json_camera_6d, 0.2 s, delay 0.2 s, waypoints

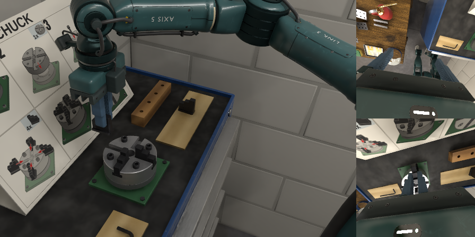R -145 -2 683, -5 78 63, 38 -57 73, 12. L -184 144 229, -6 78 63, 38 -56 73, 110. Base. Camera 552, 6 -78 -63
{"right": {"position": [-0.145, -0.002, 0.683], "rotation": [-0.923, -0.272, 0.272, 0.382, -0.565, 0.731], "gripper": 0.012}, "left": {"position": [-0.184, 0.144, 0.229], "rotation": [-0.921, -0.284, 0.266, 0.384, -0.560, 0.734], "gripper": 0.110}, "base": [0.000, 0.000, 0.000]}

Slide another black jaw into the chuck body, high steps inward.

{"right": {"position": [-0.163, 0.015, 0.682], "rotation": [-0.925, -0.278, 0.260, 0.377, -0.565, 0.734], "gripper": 0.000}, "left": {"position": [-0.184, 0.144, 0.229], "rotation": [-0.921, -0.283, 0.266, 0.384, -0.561, 0.733], "gripper": 0.110}, "base": [0.000, 0.000, 0.000]}
